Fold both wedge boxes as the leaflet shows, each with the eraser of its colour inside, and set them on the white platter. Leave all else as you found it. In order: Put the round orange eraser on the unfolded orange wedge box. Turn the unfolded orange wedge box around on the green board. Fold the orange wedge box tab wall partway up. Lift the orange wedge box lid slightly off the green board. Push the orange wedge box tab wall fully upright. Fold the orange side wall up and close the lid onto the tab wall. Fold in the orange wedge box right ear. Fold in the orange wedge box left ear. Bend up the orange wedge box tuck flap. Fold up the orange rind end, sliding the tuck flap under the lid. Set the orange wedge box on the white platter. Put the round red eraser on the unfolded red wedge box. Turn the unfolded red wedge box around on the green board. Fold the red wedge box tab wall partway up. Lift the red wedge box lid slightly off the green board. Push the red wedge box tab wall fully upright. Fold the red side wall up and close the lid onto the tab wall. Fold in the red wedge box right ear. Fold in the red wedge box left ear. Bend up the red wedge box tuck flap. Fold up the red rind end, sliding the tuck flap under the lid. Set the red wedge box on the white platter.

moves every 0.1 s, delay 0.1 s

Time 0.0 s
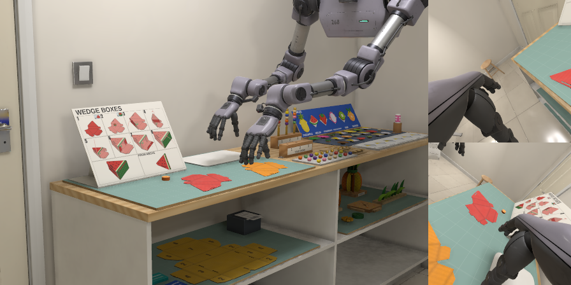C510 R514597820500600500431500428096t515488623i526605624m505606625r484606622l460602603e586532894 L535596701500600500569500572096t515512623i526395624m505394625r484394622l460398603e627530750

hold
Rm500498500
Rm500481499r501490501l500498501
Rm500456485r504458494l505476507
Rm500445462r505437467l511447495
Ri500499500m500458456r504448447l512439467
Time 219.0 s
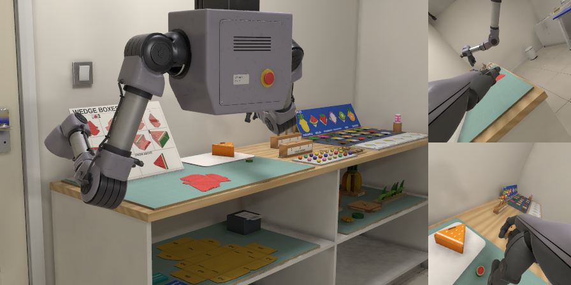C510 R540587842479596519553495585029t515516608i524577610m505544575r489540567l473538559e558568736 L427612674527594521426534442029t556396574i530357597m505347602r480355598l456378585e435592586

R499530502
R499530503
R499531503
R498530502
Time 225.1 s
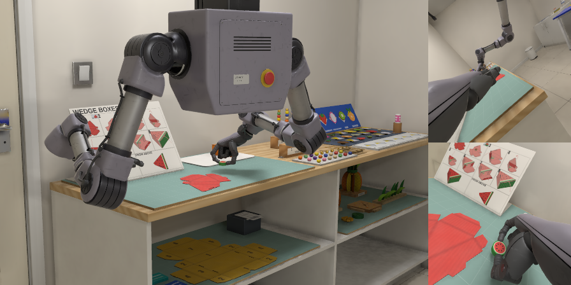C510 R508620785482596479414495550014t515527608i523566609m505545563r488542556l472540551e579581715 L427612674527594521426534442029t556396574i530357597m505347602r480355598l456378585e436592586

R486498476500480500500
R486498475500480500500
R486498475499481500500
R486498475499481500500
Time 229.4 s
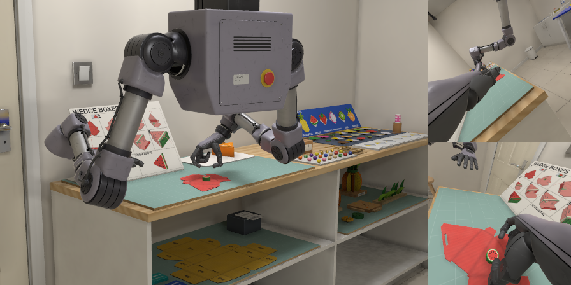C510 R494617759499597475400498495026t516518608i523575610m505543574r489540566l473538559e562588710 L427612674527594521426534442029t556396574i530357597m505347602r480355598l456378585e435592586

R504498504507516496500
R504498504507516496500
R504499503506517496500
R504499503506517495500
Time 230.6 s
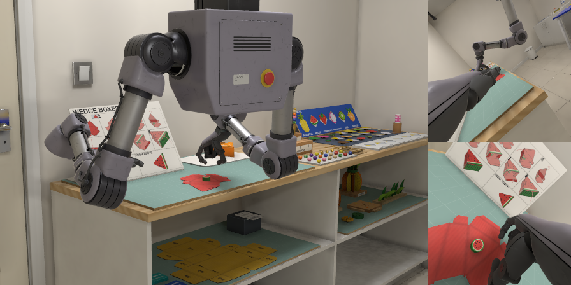C510 R500615766510599503425506566026t516518608i523575610m505543574r489540566l473538559e551597685 L427612674527594521426534442029t556396574i530357597m505347602r480355598l456378585e436592586

R503499504506516495500
R503499504507517495500
R503498503507516495500
R503498502506515495500
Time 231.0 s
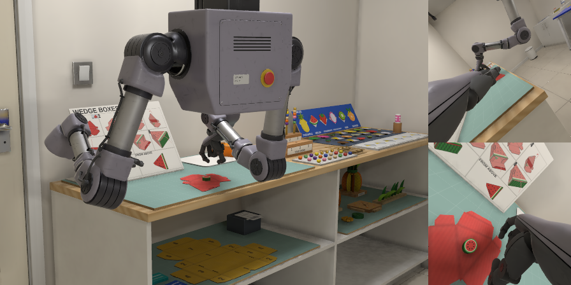C510 R502614767518598509443503582026t516518608i523575610m505543574r489540566l473538559e541597678 L427612674527594521426534442029t556396574i530357597m505347602r480355598l456378585e436592586

R502499502505512496500
R501500502504508497500
R501500501502504499500
hold
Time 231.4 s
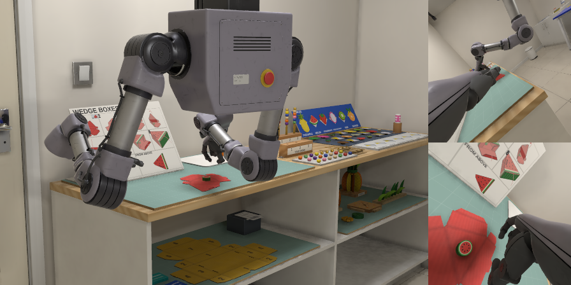C510 R503614768523597512454500589026t516518608i523575610m505543574r489540566l473538559e536597675 L427612674527594521426534442029t556396574i530357597m505347602r480355598l456378585e436592586

hold
R500500500
hold
B498501502
B496502504
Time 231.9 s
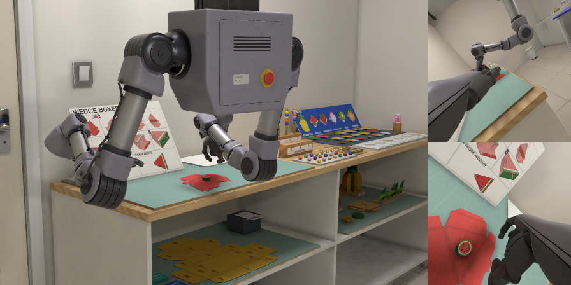C510 R503614768523597511455500589026t516518608i523575610m505543574r489540566l473538559e536597675 L427612674527594521426534442029t556396574i530357597m505347602r480355598l456378585e435592586

hold
hold
hold
hold
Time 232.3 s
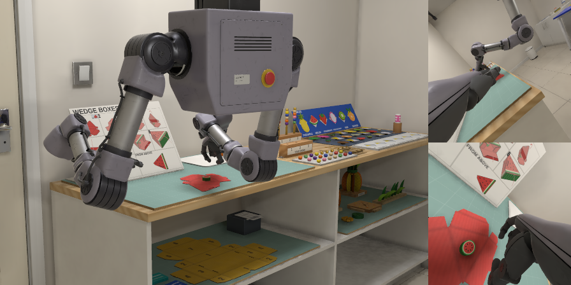C510 R502614767523597512454500589026t516518608i523575610m505543574r489540566l473538559e535597674 L426612672527594521426534441029t556396574i530357597m505347602r480355598l456378585e436592584

Rt500498503i500505502m500501503
Rt499486511i502522505m500507517r500501511l500499504
Rt499469513i503536503m500538538r499518536l500503524
Rt499456502i504543496m500575532r495562545l494534544
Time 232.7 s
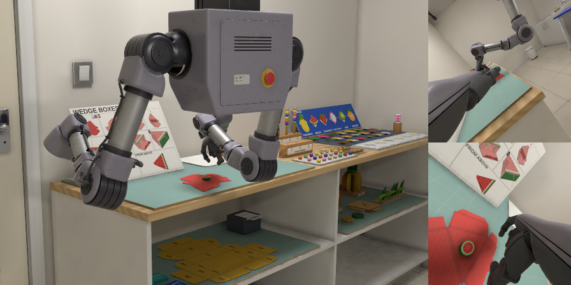C510 R502614767523597511454500589042t515510616i525588614m505546585r489540573l473537562e535597674 L426612672527594521426534441029t556396574i530357597m505347602r480355598l456378585e436592585

Rt501458488i504536490m500576514r492589523l484577528
Rt501474486i502522491l483579501
Rm500521493r496537488l489551481
Ri500503498m500510495r499512493l496516487
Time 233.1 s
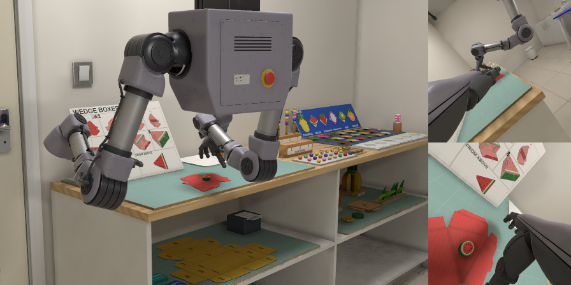C510 R502614767523597511454500589096t516469614i529631606m505626609r482626606l458613594e535597674 L426612672527594521426534441029t556396574i530357597m505347602r480355598l456378585e436592585

Rt500497496l499506493
R500501499t500506505i500497503m500499502r500498502l500500501
R500506498i499494505m500495504r501495505
R499511497t500501500i499494505m500495505r501495505
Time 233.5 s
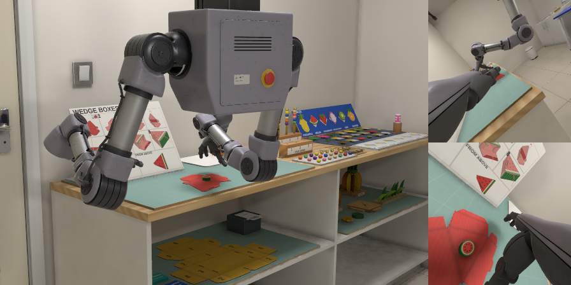C510 R502614767523597512454500589096t515466611i529631606m505631607r481631604l456622586e535597674 L426612672527594521426534441029t556396574i530357597m505347602r480355598l456378585e436592585

R499513497t500501499i499494505m500495505r501495505l501496504
R499512497501501500500t500502501i499495504m500495504r501495504
R500511498t500507504i500499500m500500499
R500512499500500500500t499512508i500498501m500499499
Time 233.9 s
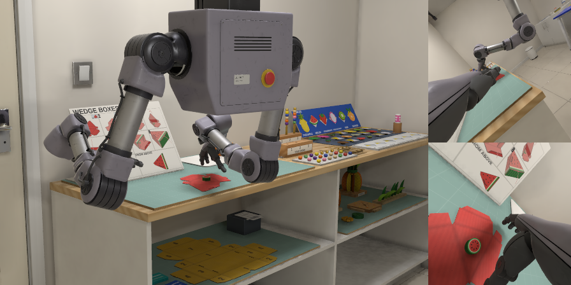C510 R502619766523597512455500589096t515469612i528623612m505625613r482625610l457617591e536597671 L427612672527594521426534441029t556396574i530357597m505347602r480355598l456378585e436592585

R500511501t500500499i500499501m500499501
R500510501t500500499i500501500m500500501
Rt500505502i500497501m500498501
R500502499t500498500i500501500m500501500
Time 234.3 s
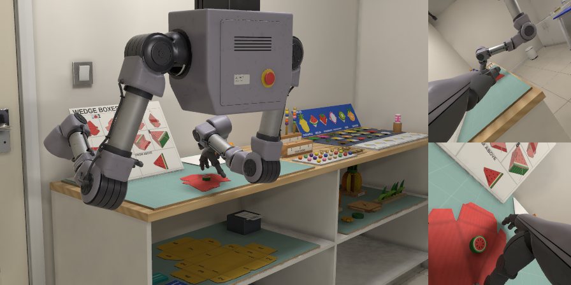C510 R502624766523597512454500589096t515472614i528623612m505625613r482623611l457617591e538597670 L426612672527594521426534442029t556396574i530357597m505347602r480355598l456378585e436592585

Rt500502501i500498501m500499500
Rt500505502i500496502m500498501
R500500500t500496498i500500501m500499501
R500503501
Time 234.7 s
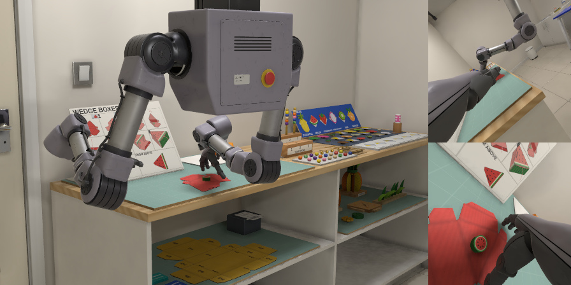C510 R502624765523597512454500589096t515477616i528620614m505623613r482623611l457617591e538597670 L426612672527594521426534441029t556396574i530357597m505347602r480355598l456378585e436592585

R501505501
R501506501
R501506502
R500507502
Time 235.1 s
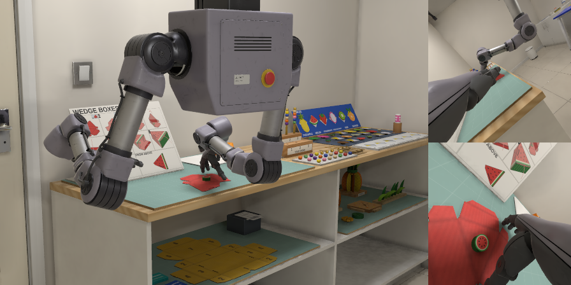C510 R502626766523597512454500589096t515470613i528623614m505624614r482623611l457617591e538598670 L427612672527594521426534441029t556396574i530357597m505347602r480355598l456378585e436592585

R501506502
hold
R500501500
hold
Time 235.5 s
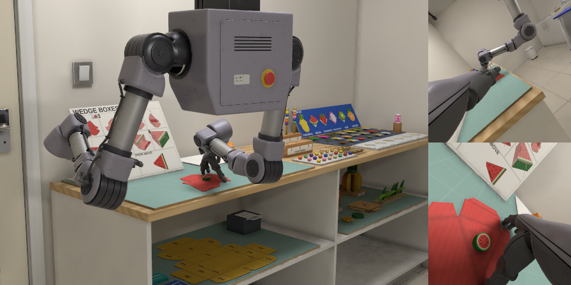C510 R502628767523597512454500589096t515470613i528623614m505624614r482623611l457617591e539598670 L427612672527594521426534441029t556396574i530357597m505347602r480355598l456378585e436592585

Ri500499499
hold
R500501500
R500502500
hold
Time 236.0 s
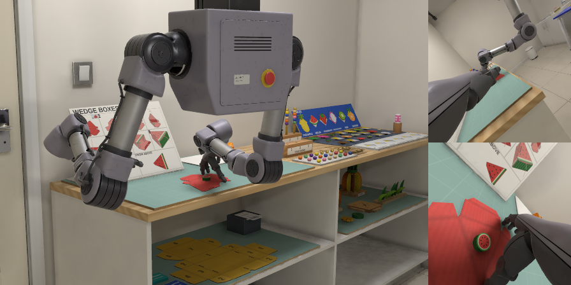C510 R502628766523597512454500589096t515470613i528622613m505624614r482623611l457617591e539598670 L426612672527594521426534441029t556396574i530357597m505347602r480355598l456378585e436592585

Ri500500501
Ri500500501
hold
Rt500501502i500499501m500498502r500498502
R500500499499501499500t500506504i499495504m500495504r501494504l501497503
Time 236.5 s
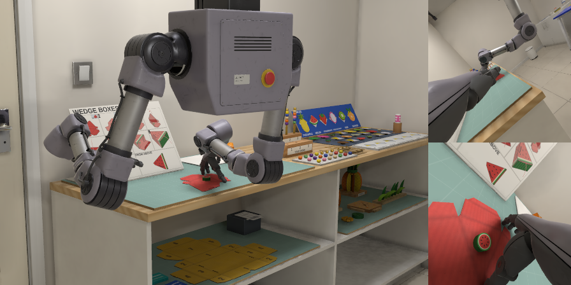C510 R502628766523597512454499589096t515470613i528623613m505624614r482623611l457617591e540598670 L427612672527594521426534441029t556396574i530357597m505347602r480355598l456378585e436592585

R500498499500502499500t500510505i499492506m500491506r501491506l501494506
R500497498500502500500t500512506i499488508m500489507r501489507l502491508
R501497498500502500500i499492505m500495503r500495503l502491507
R501498498500502500500i499492504m500495503r500496503l501496503
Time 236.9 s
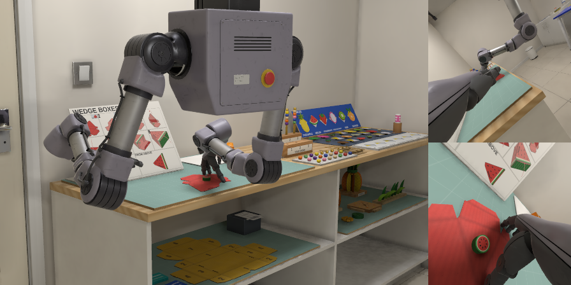C510 R502627766523597512456499590096t514479619i527616619m505614621r483613618l458610598e539598670 L426612672527594521426534441029t556396574i530357597m505347602r480355598l456378585e436592585

R500498498t500496498i500496501m500499500r500496502l501496503
R499499498500501500500i500496501m500498500r500495503l501496503
R499499499
R498499500501497500500t500499500i500497502m500498501r500501499l500500499
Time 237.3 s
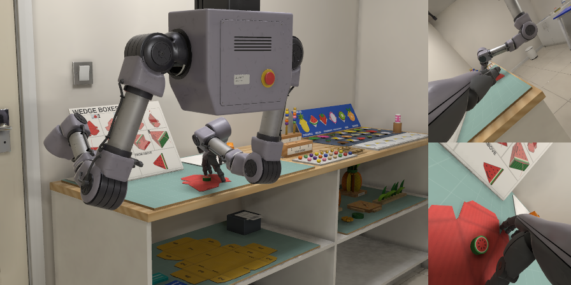C510 R502626765523597512458499591096t514477618i527611621m505612621r484608621l460604602e538597669 L427612672527594521426534441029t556396574i530357597m505347602r480355598l456378585e436592585

R496499501501492500500
R493500502500487500500
R490500502499483500500r500501500
R489500502500481500500t501506502i500501500m500499501
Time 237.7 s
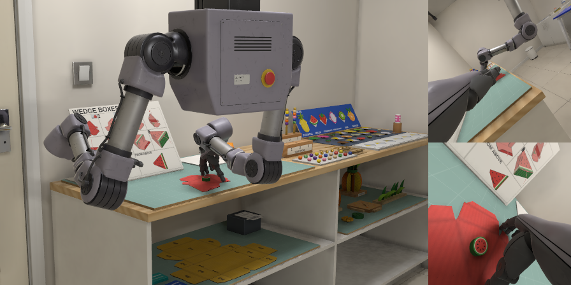C510 R500626766521596515446498584096t514477619i526609622m505611622r484610619l460602603e539598669 L427612672527594521426534441029t556396574i530357597m505347602r480355598l456378585e436592585

R488500501500480500500
R491500500500485500500t500505502
Rt500503501
hold
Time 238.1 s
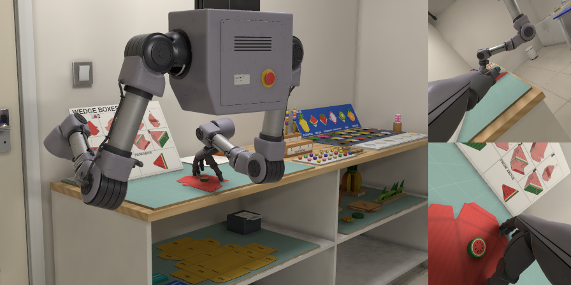C510 R495626766517596520428498569096t515482621i526610622m505610623r483610620l460602603e541598672 L427612672527594521426534441029t556396574i530357597m505347602r480355598l456378585e436592585

hold
R497501500500494500500
R493501499500487501500
R490501499500483501500
R489501499499481500500t501501500
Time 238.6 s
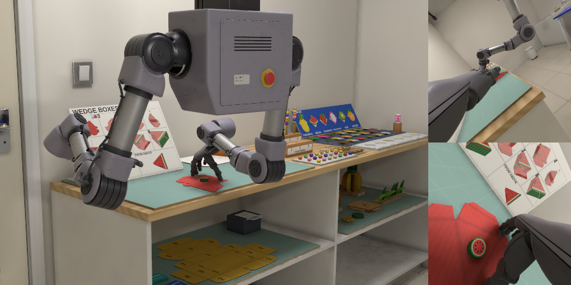C510 R494626766515596522422498562096t515483621i526610622m505610623r483610620l460602603e542598673 L426612672527594521426534441029t556396574i530357597m505347602r480355598l456378585e436592585

R488501498500480500500
R488500497500480501500t501502501i500499500
R488501496500480501500
R489501496500480500500
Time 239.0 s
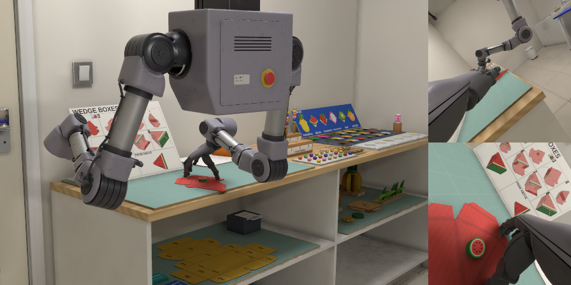C510 R488626765508597525406499535096t515483621i526609622m505610623r483610620l460602603e545598679 L427612672527594521426534441029t556396574i530357597m505347602r480355598l456378585e436592585

R489501495500480500500
R489501495499480501500
R490501494499480501500
R490501493500480500500
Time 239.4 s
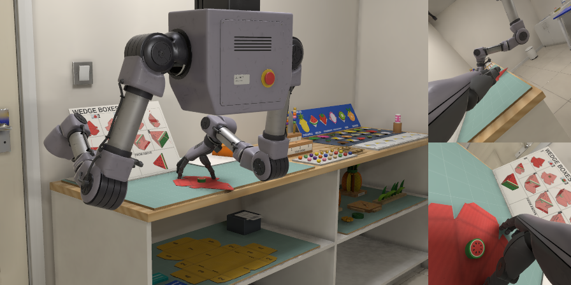C510 R484626763501597526401499510096t515483621i526609622m505610623r483610620l460602603e545597683 L427612672527594521426534441029t556396574i530357597m505347602r480355598l456378585e436592585

R491501492500480500500t500503501
R491501492499480501500
R492501492499481501500
R493501492500482500500t500504500
